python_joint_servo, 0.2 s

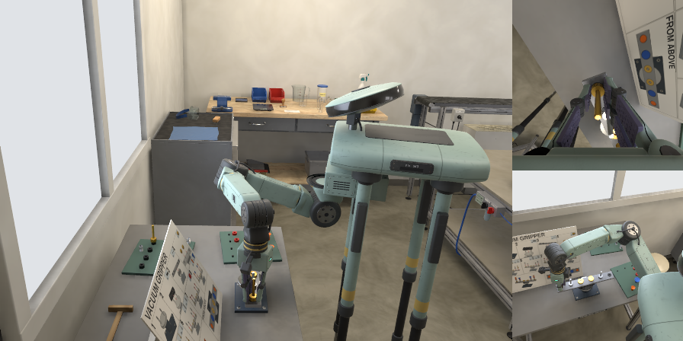R joints -18 112 -81 100 -67 94 38, 374 460 117, 0 0 -100, 99 -12 0, 20. Torso joints 616. Base. Camera 183 1428 860, 19 -91 -36, -98 -21 4
arm.servo_j([-0.317, 1.952, -1.418, 1.749, -1.166, 1.643, 0.657])
arm.gripper.move(0.020)
torso.move(0.616)
base.move(0.000, 0.000, 0.000)

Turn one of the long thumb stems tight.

arm.servo_j([-0.318, 1.952, -1.421, 1.747, -1.168, 1.641, 1.126])
arm.gripper.move(0.000)
